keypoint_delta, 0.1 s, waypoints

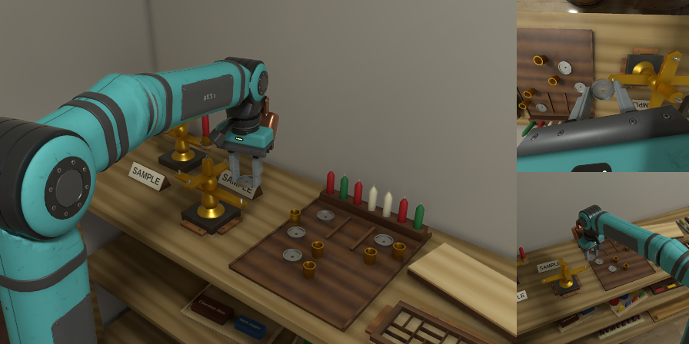R -36 616 1014, 1 100 0, -90 1 43, 40. Camera 782, -1 51 86, 100 2 0

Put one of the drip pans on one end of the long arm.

R437470555465500522532499480
